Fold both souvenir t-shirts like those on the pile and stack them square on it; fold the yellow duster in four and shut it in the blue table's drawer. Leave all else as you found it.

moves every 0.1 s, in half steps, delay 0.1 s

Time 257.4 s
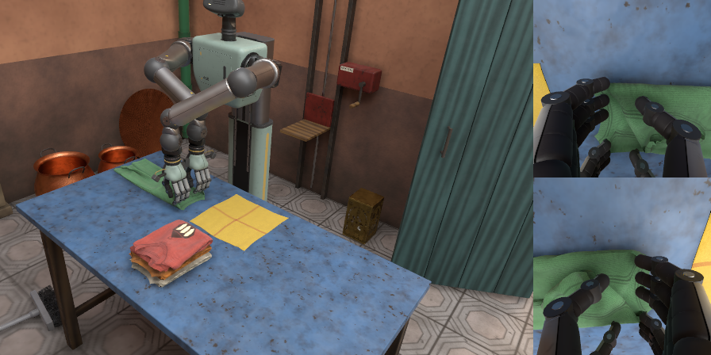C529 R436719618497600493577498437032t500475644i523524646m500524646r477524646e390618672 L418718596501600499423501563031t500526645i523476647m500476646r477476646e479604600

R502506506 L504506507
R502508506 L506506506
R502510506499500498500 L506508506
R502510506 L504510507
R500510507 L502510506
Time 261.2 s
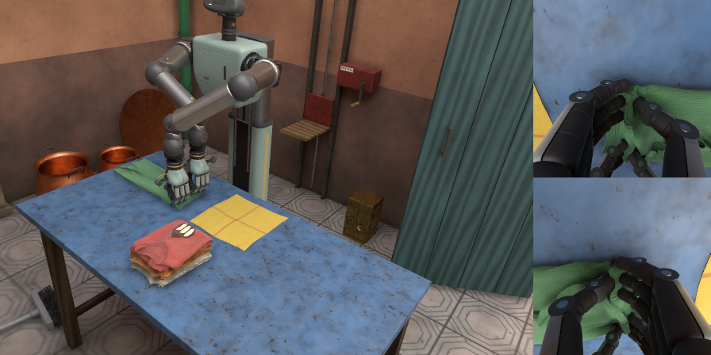C529 R436725619497600493577498437004t500482644i523501645m500503647r477498645e391622672 L419723597500600499423501563006t500522644i523501646m500498646r477498646e479607600

hold
hold
Ri500499500 Lm500506498r500501500
hold
hold
Lr500501500
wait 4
Lt500493498
hold
hold
Lr500501500
hold
hold
R499500503 L501496502
R498492504 L499490503
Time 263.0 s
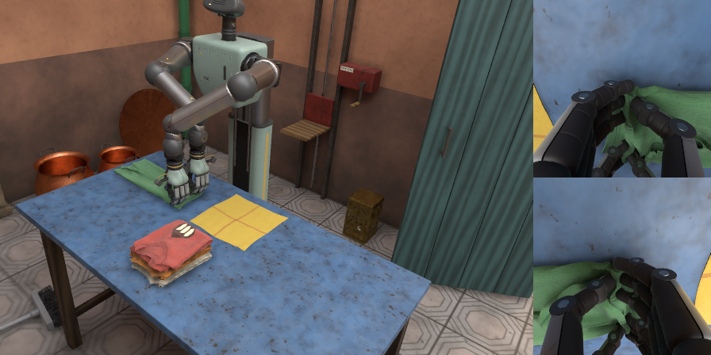C529 R436725619497600493577498437003t500483644i523499645m500503647r477497644e390622672 L419723597500600499423501563003t500518643i523505644m500498647r477502645e479608600

R496486505 L498484504m500507497
R496480505501500502500m500492497 L496478505500502500500
R495478508i500499500 L494476506
R495476508 L495476508501500502500
R493476507499500503500r500498500 L494476506
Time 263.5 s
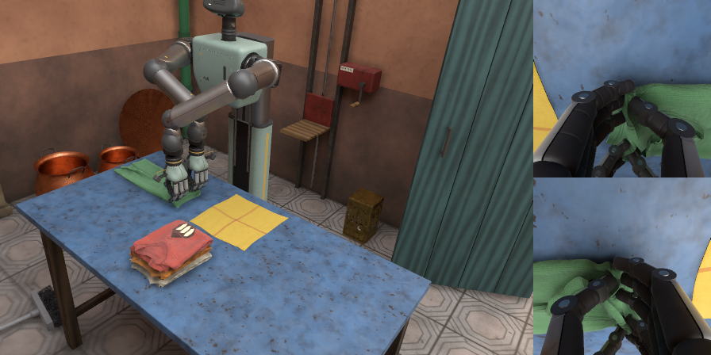C529 R435720620496600494577499437002t500484643i523499645m500504647r477497644e389620672 L418719597500600499423501564002t500517643i523505644m500497647r477502644e479605600

R493478507 L493476507
R491476508t500507498 L491474508
R489474509 L488472510
R487474513501502502500i500499499 L486474512501500502500
R487474516499502503500m500491496 L485474514
